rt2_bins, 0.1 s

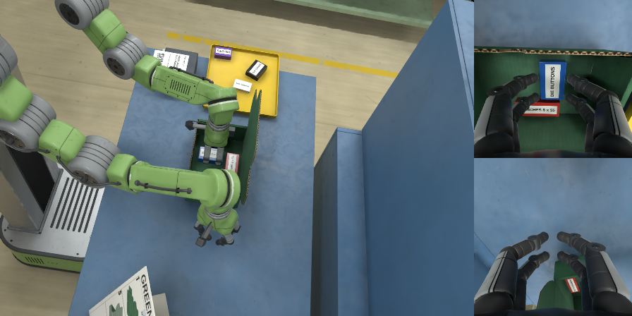R 602 -306 951, 8 0 -100, -94 33 -8, 12, tips 19 -14 146, 18 14 146, -18 15 146, -18 -14 146. L 560 -11 861, 0 0 -100, -2 100 0, 45, tips 19 30 147, 18 -31 147, -18 -31 147, -18 30 146. Base. Camera 553 -748 2064, 6 52 -85, 98 11 13

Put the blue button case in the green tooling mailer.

0 128 128 128 128 128 128 229 128 128 128 128 128 128 128 128 128 128 128 128 128 132 143 128 128 128 140 128 129 128 128 127 128 128 128 128 128 129 128 128 128 128
